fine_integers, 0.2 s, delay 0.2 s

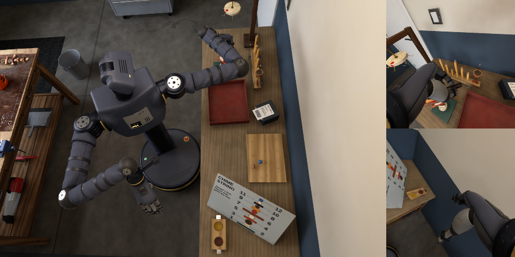R 496 -73 1263, 0 0 -100, 100 0 0, 96, tips 15 -12 123, 21 106 124, 4 106 125, -13 107 122, -28 104 102. L -125 636 1113, 41 13 -90, 31 -95 0, 4, tips 16 -32 125, 16 -57 126, 7 -45 66, -10 -42 59, -21 -41 53. Camera 783 125 2424, -39 7 -92, 43 90 -12
49647,-7350,126276,-22205,-22210,11,9600,1494,-1202,12307,2112,10563,12425,395,10617,12530,-1255,10667,12163,-2815,10435,10223,-12467,63637,111338,-29632,-4760,-6643,357,1605,-3245,12471,1587,-5741,12579,683,-4462,6591,-974,-4200,5858,-2132,-4053,5292

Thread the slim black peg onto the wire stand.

49660,-7371,126271,-22219,-22210,10,9600,1492,-1200,12307,2112,10562,12425,393,10615,12531,-1256,10666,12164,-2815,10434,10224,-20390,63221,111315,-29619,-4798,-6584,0,1705,-4045,12271,1687,-4941,12379,681,-4462,6602,-988,-4234,5810,-2096,-4057,5298
